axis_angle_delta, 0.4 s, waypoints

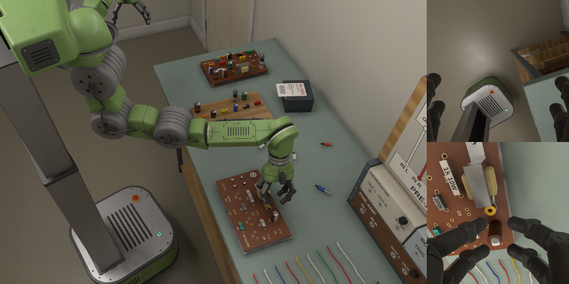R 405 -569 96, -12 -22 -97, 90 -44 -1, 22, tips 19 -19 146, 18 19 146, -18 19 145, -18 -18 146. L 441 446 191, 0 0 -100, 80 -60 0, 126, tips 18 74 147, 18 -74 147, -18 -74 147, -18 74 147. Base. Camera -103 -962 1124, 36 52 -77, 82 -58 -1

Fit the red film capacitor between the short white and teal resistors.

right position: 7.1 10.1 -0.4; rotation: 0.00 0.00 1.00 24.9; gripper: 1.5; thumb: 0.0 0.4 -0.1; index: 0.0 -0.6 -0.1; middle: 0.0 -0.5 -0.1; ring: 0.0 0.5 -0.1
left position: 0.0 0.1 -0.1; rotation: -1.00 -0.02 0.02 0.1
base: 0.0 0.0 0.0
